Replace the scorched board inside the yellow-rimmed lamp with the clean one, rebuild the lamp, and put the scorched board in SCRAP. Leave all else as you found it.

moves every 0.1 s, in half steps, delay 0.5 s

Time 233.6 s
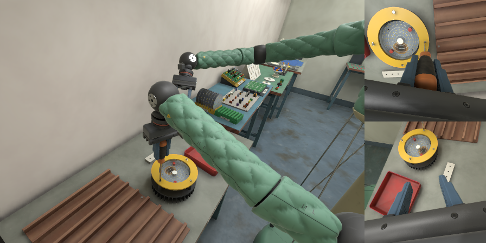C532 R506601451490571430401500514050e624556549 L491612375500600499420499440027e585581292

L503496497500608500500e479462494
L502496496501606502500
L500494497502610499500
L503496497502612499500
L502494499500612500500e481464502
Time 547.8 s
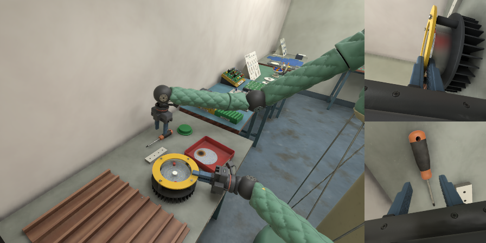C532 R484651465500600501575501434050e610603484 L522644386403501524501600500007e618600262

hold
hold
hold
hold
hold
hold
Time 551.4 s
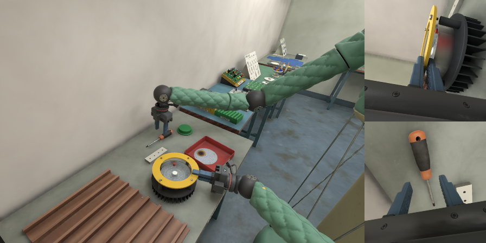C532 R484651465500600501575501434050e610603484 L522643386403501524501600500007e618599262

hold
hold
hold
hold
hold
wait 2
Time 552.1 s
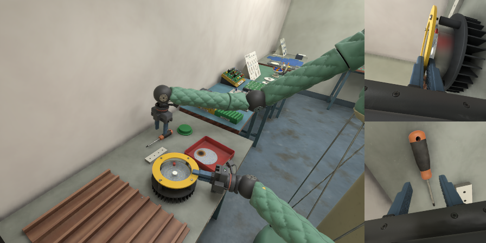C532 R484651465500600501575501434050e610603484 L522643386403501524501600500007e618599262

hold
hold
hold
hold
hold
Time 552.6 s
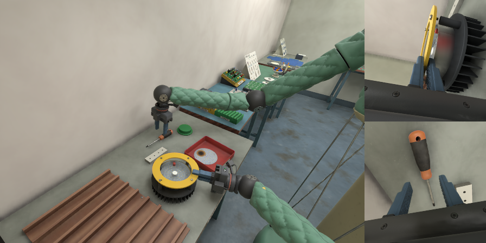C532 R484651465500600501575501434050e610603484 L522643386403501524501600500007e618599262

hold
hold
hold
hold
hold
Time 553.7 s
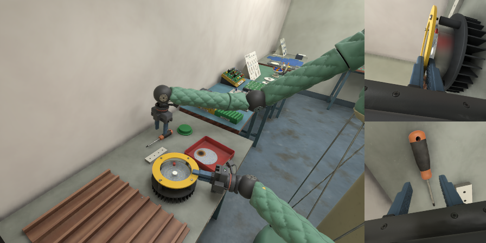C532 R484651465500600501575501434050e610603484 L522643386403501524501600500007e618599262

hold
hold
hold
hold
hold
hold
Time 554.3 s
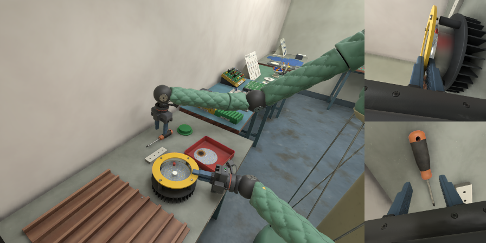C532 R484651465500600501575501434050e610603484 L522643386403501524501600500007e618599262

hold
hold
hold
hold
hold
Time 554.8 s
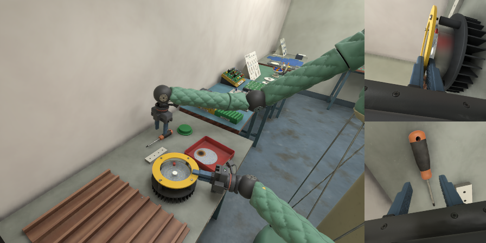C532 R484651465500600501575501434050e610603484 L522643386403501524501600500007e618599262

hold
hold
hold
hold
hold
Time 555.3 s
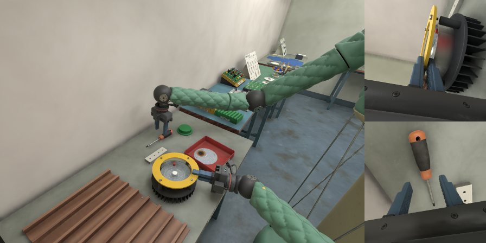C532 R484651465500600501575501434050e610603484 L522643386403501524501600500007e618599262

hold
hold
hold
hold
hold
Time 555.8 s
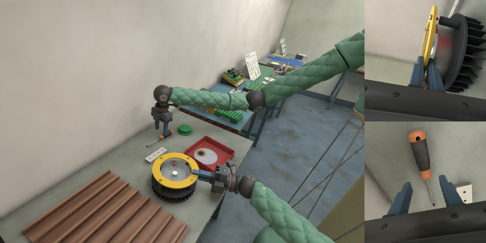C532 R484651465500600501575501434050e610603484 L522643386403501524501600500007e618599262

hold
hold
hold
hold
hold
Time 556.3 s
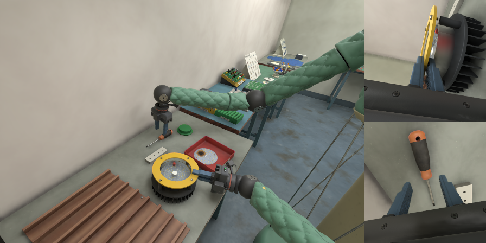C532 R484651465500600501575501434050e610603484 L522643386403501524501600500007e618599262

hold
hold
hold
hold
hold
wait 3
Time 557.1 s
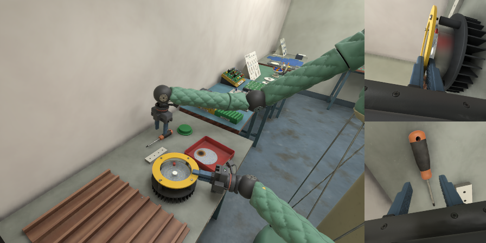C532 R484651465500600501575501434050e610603484 L522643386403501524501600500007e618599262

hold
L500496500
L499496498
L499496498
hold
hold
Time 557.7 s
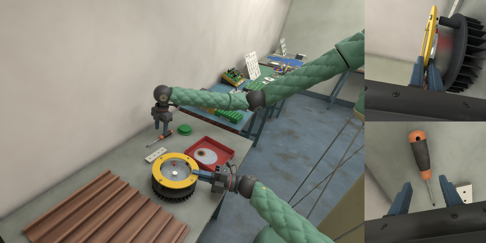C532 R484651465500600501575501434050e610603484 L522643386403501524501600500007e618599262

hold
hold
hold
hold
hold
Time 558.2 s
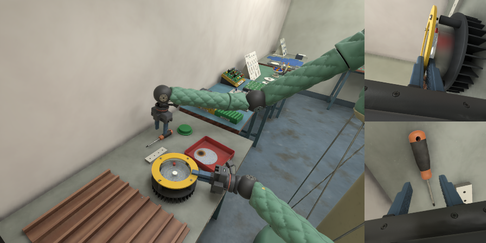C532 R484651465500600501575501434050e610603484 L521643386403501524501600500007e617599262

hold
hold
hold
hold
hold
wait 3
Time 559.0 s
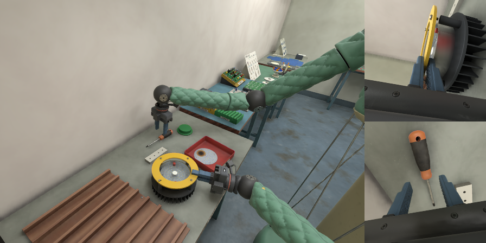C532 R484651465500600501575501434050e610603484 L521643386403501524501600500007e617599262

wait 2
L503496500
L503498500
L503500500
L503500500
L503500500
L501500502
hold
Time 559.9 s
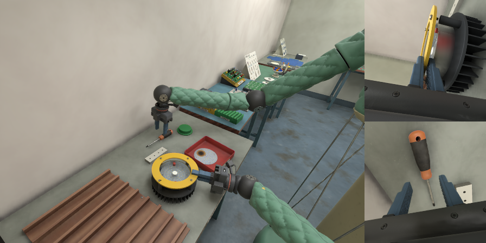C532 R484651465500600501575501434050e610603484 L521643386403501524501600500007e618599262

hold
hold
L503494500
hold
hold
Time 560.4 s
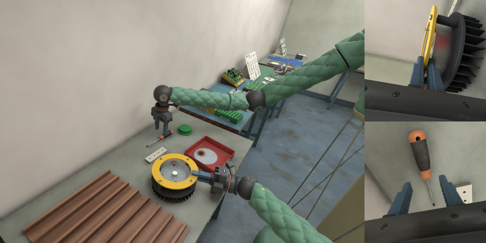C532 R484651465500600501575501434050e610603484 L521644386403501524501600500007e618600263

hold
hold
hold
hold
hold
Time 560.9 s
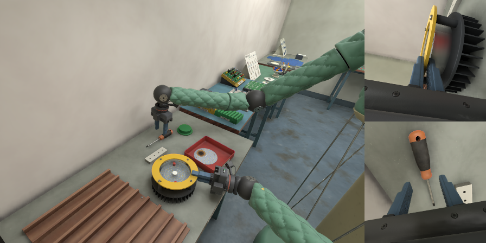C532 R484651465500600501575501434050e610603484 L521644386403501524501600500007e618600263

hold
hold
hold
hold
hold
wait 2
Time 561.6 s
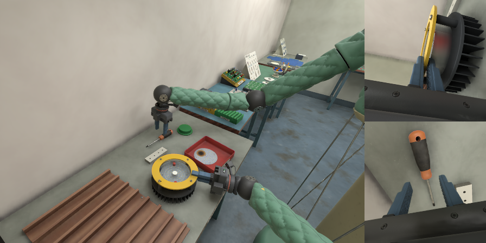C532 R484651465500600501575501434050e610603484 L521644386403501524501600500007e618600262

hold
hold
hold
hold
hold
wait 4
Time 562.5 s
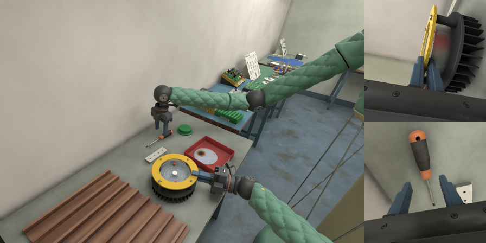C532 R484651465500600501575501434050e610603484 L521644386403501524501600500007e618600262

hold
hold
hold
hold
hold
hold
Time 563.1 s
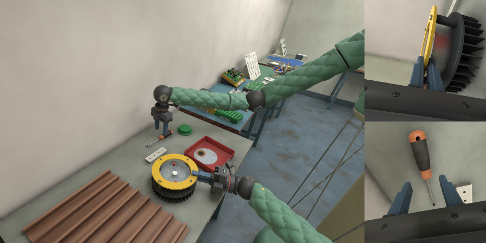C532 R484651465500600501575501434050e610603484 L521644386403501524501600500007e618600262

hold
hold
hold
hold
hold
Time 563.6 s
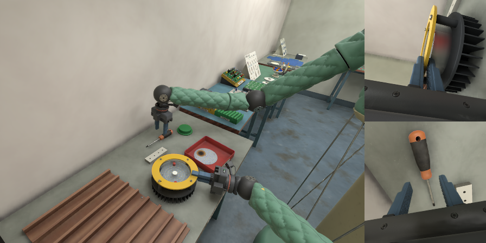C532 R484651465500600501575501434050e610603484 L521644386403501524501600500007e618600262

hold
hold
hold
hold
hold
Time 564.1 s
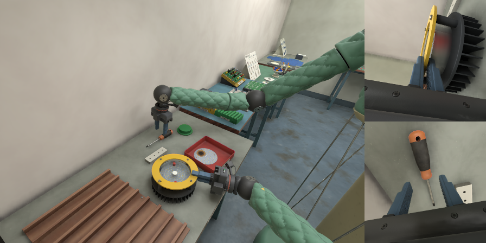C532 R484651465500600501575501434050e610603484 L521644386403501524501600500007e618600262

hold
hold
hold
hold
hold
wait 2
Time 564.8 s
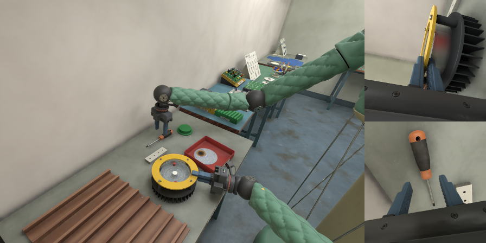C532 R484651465500600501575501434050e610603484 L521644386403501524501600500007e618600262

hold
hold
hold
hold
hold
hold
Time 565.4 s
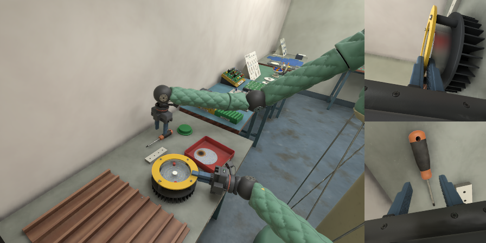C532 R484651465500600501575501434050e610603484 L521644386403501524501600500007e618600262

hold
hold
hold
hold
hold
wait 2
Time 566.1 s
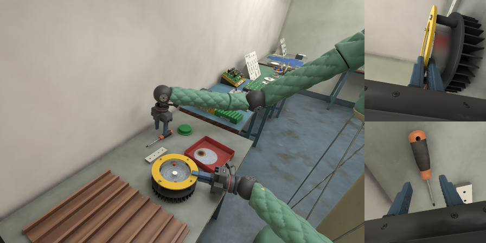C532 R484651465500600501575501434050e610603484 L521644386403501524501600500007e618600262

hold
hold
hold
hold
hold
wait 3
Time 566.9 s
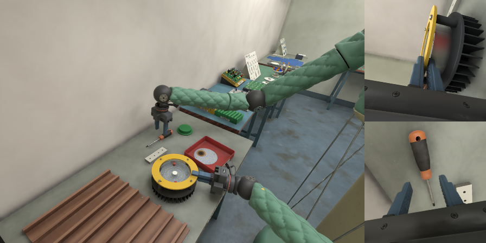C532 R484651465500600501575501434050e610603484 L521644386403501524501600500007e618600262

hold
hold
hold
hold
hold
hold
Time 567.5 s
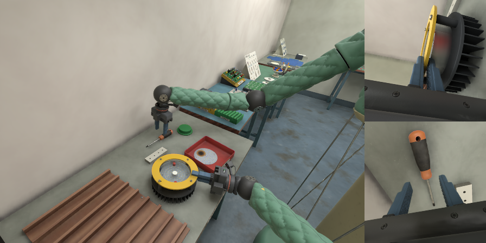C532 R484651465500600501575501434050e610603484 L521644386403501524501600500007e618600262

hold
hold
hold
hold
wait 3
L502496499
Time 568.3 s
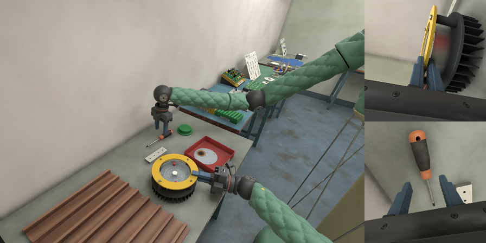C532 R484651465500600501575501434050e610603484 L521644386403501524501600500007e618600262

L502498499
L502500499
hold
hold
hold
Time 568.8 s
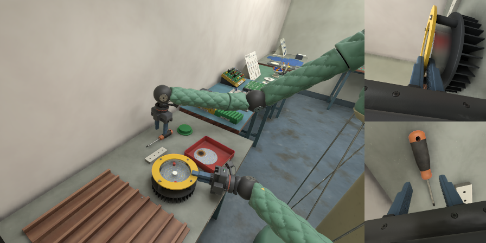C532 R484651465500600501575501434050e610603484 L521644386403501524501600500007e618600262

hold
hold
hold
hold
hold
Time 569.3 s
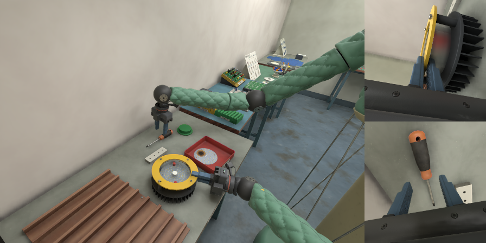C532 R484651465500600501575501434050e610603484 L521645386403501524501600500007e618600263

hold
hold
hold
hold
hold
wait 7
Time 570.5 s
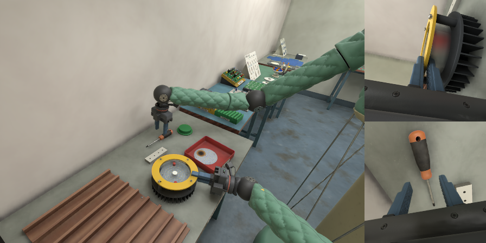C532 R484651465500600501575501434050e610603484 L521645386403501524501600500007e618600263

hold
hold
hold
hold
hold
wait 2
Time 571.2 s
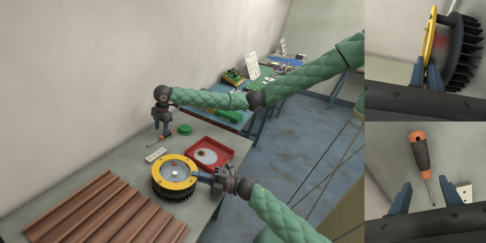C532 R484651465500600501575501434050e610603484 L521645386403501524501600500007e618600263

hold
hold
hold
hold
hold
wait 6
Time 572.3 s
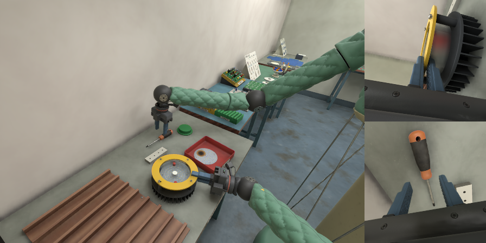C532 R484651465500600501575501434050e610603484 L521645386403501524501600500007e618600263

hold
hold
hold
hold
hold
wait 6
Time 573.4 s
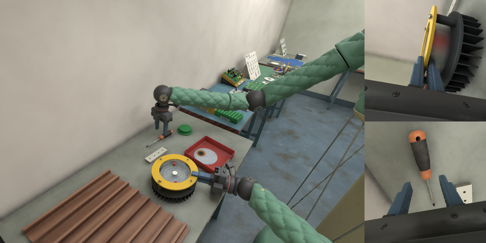C532 R484651465500600501575501434050e610603484 L521645386403501524501600500007e618600263

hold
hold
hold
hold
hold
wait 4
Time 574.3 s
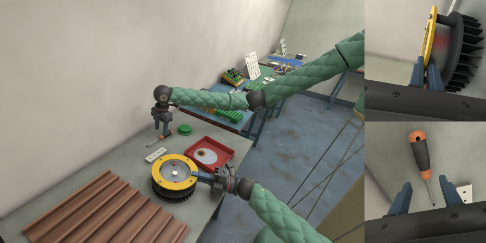C532 R484651465500600501575501434050e610603484 L521645386403501524501600500007e618600263

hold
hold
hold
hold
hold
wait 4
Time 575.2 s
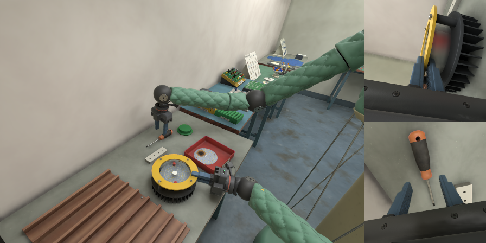C532 R484651465500600501575501434050e610603484 L521645386403501524501600500007e618600263

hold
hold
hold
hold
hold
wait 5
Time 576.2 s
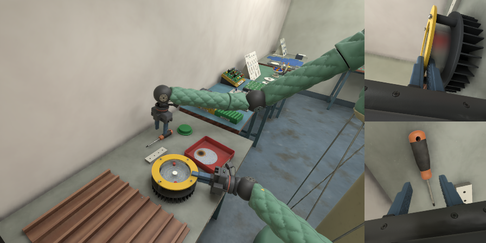C532 R484651465500600501575501434050e610603484 L521645386403501524501600500007e618600263

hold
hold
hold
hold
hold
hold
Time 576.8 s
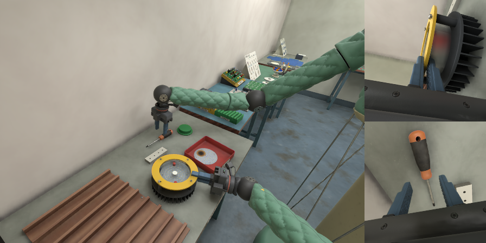C532 R484651465500600501575501434050e610603484 L521645386403501524501600500007e618600263

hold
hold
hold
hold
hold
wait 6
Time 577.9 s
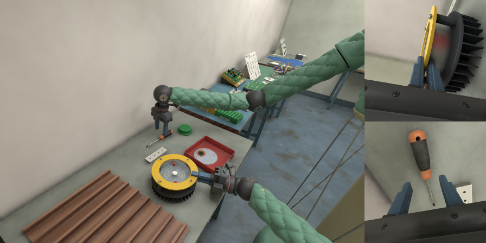C532 R484651465500600501575501434050e610603484 L521645386403501524501600500007e618600263

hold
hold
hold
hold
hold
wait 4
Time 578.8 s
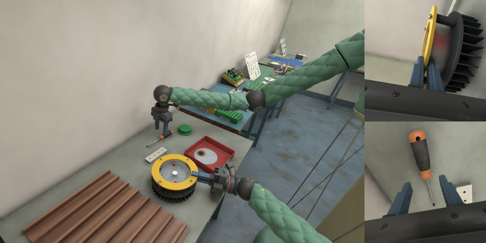C532 R484651465500600501575501434050e610603484 L521645386403501524501600500007e618600263

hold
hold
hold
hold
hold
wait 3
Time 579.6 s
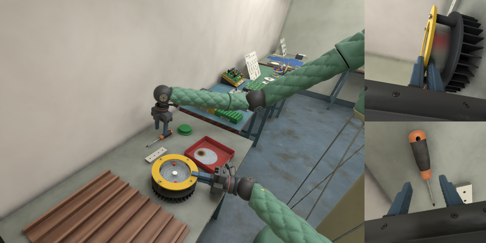C532 R484651465500600501575501434050e610603484 L521645386403501524501600500007e618600263

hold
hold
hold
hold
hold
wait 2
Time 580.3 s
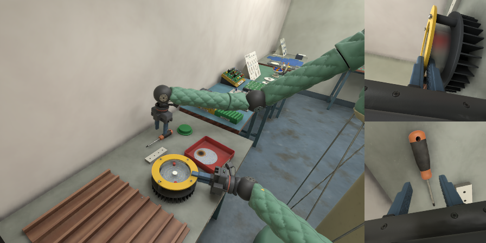C532 R484651465500600501575501434050e610603484 L521645386403501524501600500007e618600263

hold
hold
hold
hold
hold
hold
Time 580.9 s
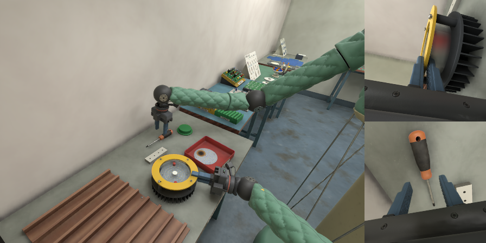C532 R484651465500600501575501434050e610603484 L521645386403501524501600500007e618600263

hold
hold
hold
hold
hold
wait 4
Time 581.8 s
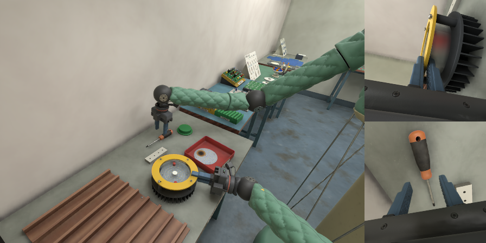C532 R484651465500600501575501434050e610603484 L521645386403501524501600500007e618600263

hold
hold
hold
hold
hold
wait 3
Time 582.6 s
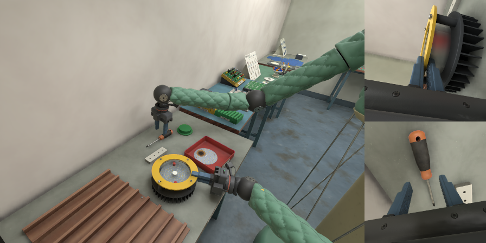C532 R484651465500600501575501434050e610603484 L521645386403501524501600500007e618600263

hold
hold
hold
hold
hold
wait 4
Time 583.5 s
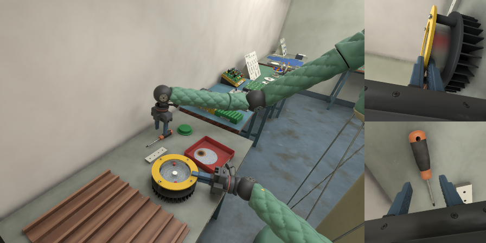C532 R484651465500600501575501434050e610603484 L521645386403501524501600500007e618600263

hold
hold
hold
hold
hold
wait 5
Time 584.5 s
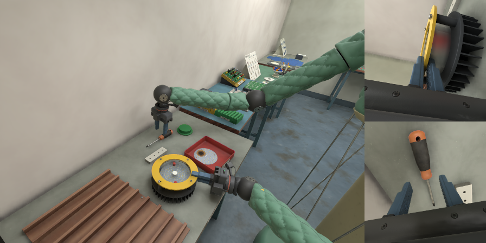C532 R484651465500600501575501434050e610603484 L521645386403501524501600500007e618600263

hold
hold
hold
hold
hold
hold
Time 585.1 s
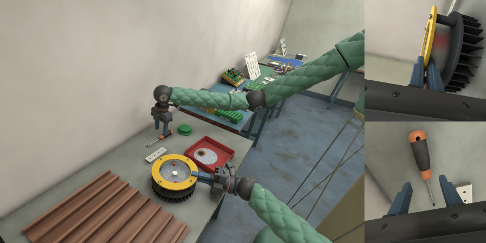C532 R484651465500600501575501434050e610603484 L521645386403501524501600500007e618600263

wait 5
R505460468500494500491
R507426435500486500485
R508416411500480500500
R510432407500480500492e469484466
R509458397499482498500e472488456
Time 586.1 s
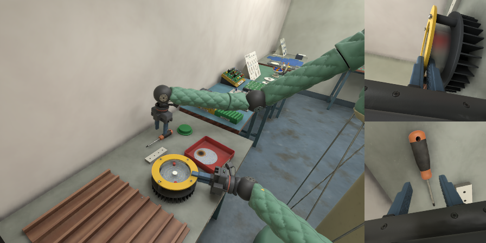C532 R484651465500600501575501434050e610603484 L521645386403501524501600500007e618600263

R509480387499484498500e472492443
R510496382500484500500e474496433
R508498386500484500495e477492434
R509502387500484500500e476490432
R511502386500484500500e476490432
